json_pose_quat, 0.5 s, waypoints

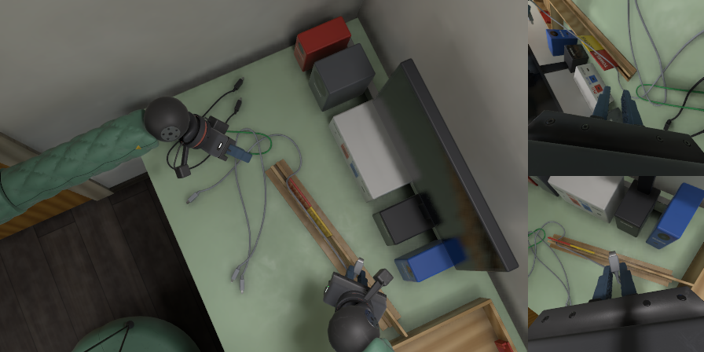R 665 -388 982, 49 2 -87, 2 -100 -1, 15. L 799 -63 945, 12 -71 -70, 19 71 -68, 21. Base. Camera 597 -188 2133, 15 5 -99, 42 -91 2
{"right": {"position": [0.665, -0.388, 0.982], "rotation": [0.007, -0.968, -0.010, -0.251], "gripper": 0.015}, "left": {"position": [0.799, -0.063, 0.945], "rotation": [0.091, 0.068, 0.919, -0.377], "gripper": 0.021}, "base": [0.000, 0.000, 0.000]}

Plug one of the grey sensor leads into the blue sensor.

{"right": {"position": [0.684, -0.462, 0.955], "rotation": [-0.040, -0.954, 0.161, -0.250], "gripper": 0.000}, "left": {"position": [0.872, -0.022, 0.934], "rotation": [0.144, 0.081, 0.966, -0.201]}, "base": [-0.001, -0.001, 0.000]}
